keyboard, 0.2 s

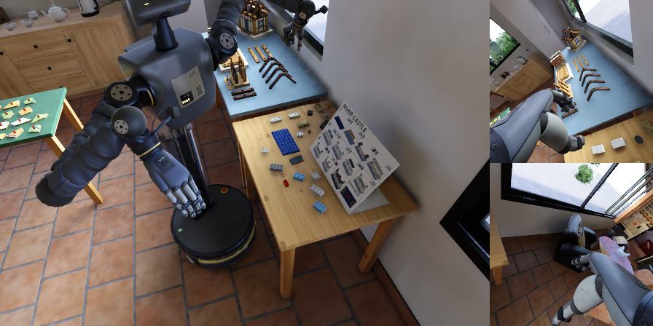R -201 576 439, 0 100 0, 75 0 -67, 96, tips 15 -12 123, 21 106 124, 4 106 125, -13 107 122, -28 104 102. L 190 651 1375, 0 100 0, 39 0 -92, 57, tips 15 -11 124, 24 -82 126, 6 -83 125, -10 -40 66, -21 -39 60. Base. Camera 1075, -6 73 68, 100 8 0

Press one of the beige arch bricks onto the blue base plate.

L> d10 f46 s20 e1 x1
